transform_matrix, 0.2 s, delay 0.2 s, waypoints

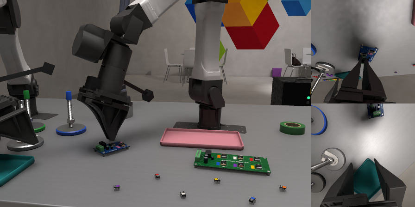R 377 -44 54, -21 21 -96, 57 82 5, 60. L 274 94 32, 31 -21 -93, 58 81 1, 9. Camera 849 343 243, -95 -24 -22, -24 97 -1
right matrix: -0.797 0.568 -0.206 0.377 0.532 0.821 0.205 -0.044 0.286 0.054 -0.957 0.054; gripper: 0.060
left matrix: -0.753 0.580 0.311 0.274 0.541 0.814 -0.211 0.094 -0.376 0.009 -0.927 0.032; gripper: 0.009

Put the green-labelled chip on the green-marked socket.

right matrix: -0.798 0.567 -0.204 0.377 0.531 0.822 0.206 -0.044 0.285 0.056 -0.957 0.055
left matrix: -0.759 0.578 0.300 0.274 0.544 0.816 -0.194 0.095 -0.356 0.016 -0.934 0.025; gripper: 0.007
